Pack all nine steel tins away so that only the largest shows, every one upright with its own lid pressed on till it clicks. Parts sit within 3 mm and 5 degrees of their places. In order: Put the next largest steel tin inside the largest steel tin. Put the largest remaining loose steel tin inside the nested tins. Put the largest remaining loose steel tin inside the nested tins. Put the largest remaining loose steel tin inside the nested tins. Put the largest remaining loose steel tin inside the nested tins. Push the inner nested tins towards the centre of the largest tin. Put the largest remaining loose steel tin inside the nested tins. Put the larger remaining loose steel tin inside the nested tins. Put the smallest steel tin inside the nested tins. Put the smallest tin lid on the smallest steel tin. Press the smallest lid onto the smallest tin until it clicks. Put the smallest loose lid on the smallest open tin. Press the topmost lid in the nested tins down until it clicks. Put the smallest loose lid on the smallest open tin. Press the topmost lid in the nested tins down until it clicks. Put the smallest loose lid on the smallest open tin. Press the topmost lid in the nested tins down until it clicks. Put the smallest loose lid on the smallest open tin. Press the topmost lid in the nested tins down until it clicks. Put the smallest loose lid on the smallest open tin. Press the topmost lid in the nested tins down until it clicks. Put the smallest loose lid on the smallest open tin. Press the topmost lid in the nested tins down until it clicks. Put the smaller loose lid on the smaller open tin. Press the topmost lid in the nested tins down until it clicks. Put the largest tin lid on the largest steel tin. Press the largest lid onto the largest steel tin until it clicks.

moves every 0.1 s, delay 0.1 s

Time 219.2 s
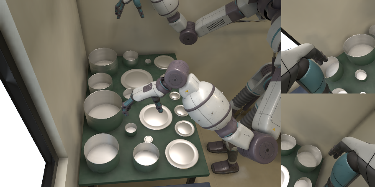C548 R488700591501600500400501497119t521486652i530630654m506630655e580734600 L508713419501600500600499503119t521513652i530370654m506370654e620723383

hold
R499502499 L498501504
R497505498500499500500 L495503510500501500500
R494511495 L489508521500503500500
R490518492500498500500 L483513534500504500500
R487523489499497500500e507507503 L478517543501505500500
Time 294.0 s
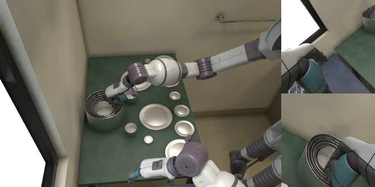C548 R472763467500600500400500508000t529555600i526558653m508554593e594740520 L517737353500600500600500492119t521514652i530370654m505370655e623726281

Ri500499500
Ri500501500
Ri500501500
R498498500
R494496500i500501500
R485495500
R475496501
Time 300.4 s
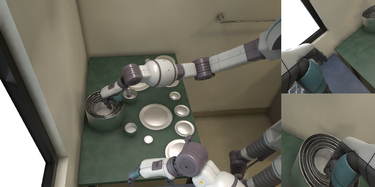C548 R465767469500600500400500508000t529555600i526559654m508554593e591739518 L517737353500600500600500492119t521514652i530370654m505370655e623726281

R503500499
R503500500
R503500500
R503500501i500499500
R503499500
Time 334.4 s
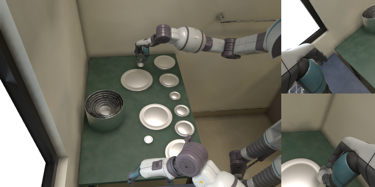C548 R503759560489599489427500568008t522538652i523579654m509556579e639736561 L517737353500600500600500492119t521514652i530370654m505370655e623726281

R473486449500489500500t501508498i501492498
R473487449500489500500
R473487448500489501500
R473486449499489501500
R474486449499489500500
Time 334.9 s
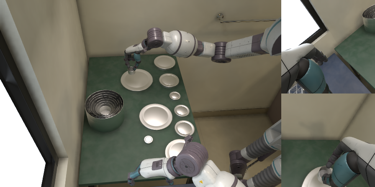C548 R489752534491599487415500553008t522538653i523579654m509556578e622737552 L517737353500600500600500492119t521514652i530370654m505370655e623726281

R474486449500489500500t501509497i502491497e466494481
R473486449500489500500t501508498i501492498e466493480
R473486449500489500500t501509497i501491497e466493478
R473487448499489500500t501508498i501492498
R473486448499489501500
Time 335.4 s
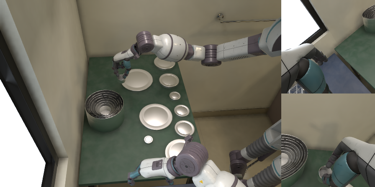C548 R476745507495599485406500535008t522538652i523579654m509556578e604734541 L517737353500600500600500492119t521514652i530370654m505370655e623726281

R473486449500489501500t501509497i502491497
R474489449500489500500t501512497i502488497
R474493449500489500500t501510497i501490497
R476500454499490501500t501512497i501489497
R480507463500492501500t502514496i502486495
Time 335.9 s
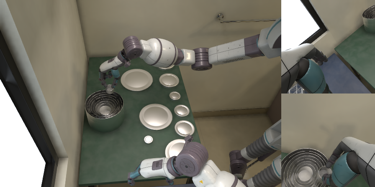C548 R463739481498599484401501516008t522538652i524578654m509556578e587730527 L517737353500600500600500492119t521514652i530370654m505370655e623726281

R488512478500495501500t502517495i503483494
R495512490t502520494i503481494
R499508498t502522493i503479493
R500503500t501516495i502485495
Rt501509497i501492497m500501499
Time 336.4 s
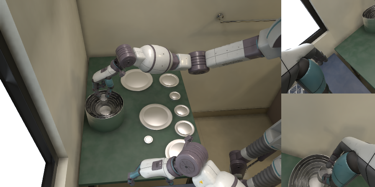C548 R457743469499599484400500508008t522538653i524578654m509556578e583729519 L517737353500600500600500492119t521514652i530370654m505370655e623726281

Rt501508498
R500502500i501492498
R500504501499500500500m500500501
R500509501497500500500
R500517501497500500500
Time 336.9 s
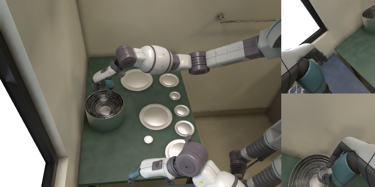C548 R457744470498599483400500508009t522538653i523578654m509556578e583730519 L517737353500600500600500492119t521514652i530370654m505370655e623726281

R500526500498500500500
R500534500e509510500
R500539500
R500538501
R500532500
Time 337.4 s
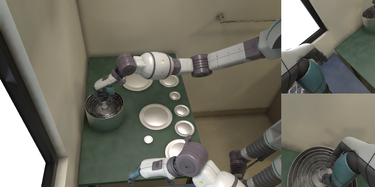C548 R457760470499598481400500508009t522538653i523578654m509556578e587734519 L517737353500600500600500492119t521514652i530370654m505370655e623726281

R500521500
R500514499
R499505500
hold
hold
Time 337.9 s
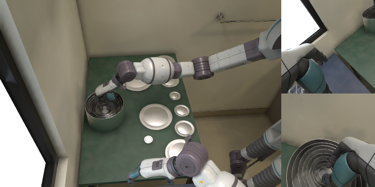C548 R457768470498598481400500508009t522538653i523578654m509556578e590738517 L517737353500600500600500492119t521514652i530370654m505370655e623726281

R501500500
hold
R500502499
R500504499
R500506499
R500505500
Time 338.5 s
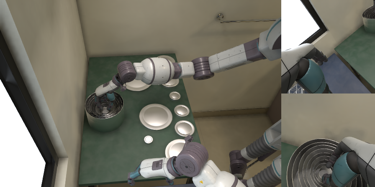C548 R457769469498598481400500508009t522538653i523578654m509556578e590738517 L517737353500600500600500492119t521514652i530370654m505370655e623726281

R500503500
Rt501509497i502491497
hold
Rt501512497i502488497
Rt501514496i501487496
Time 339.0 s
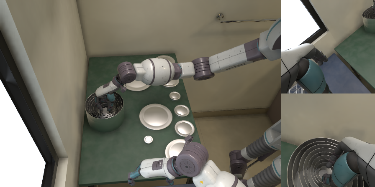C548 R457770469498598481400500508009t522538652i524579654m509556579e590738517 L517737353500600500600500492119t521514652i530370654m505370655e623726281

Rt501513497
Rt501510497i501490497
Rt501507498i501493498
R500501500t500504499i500496499
R500499500t500502499i500498499
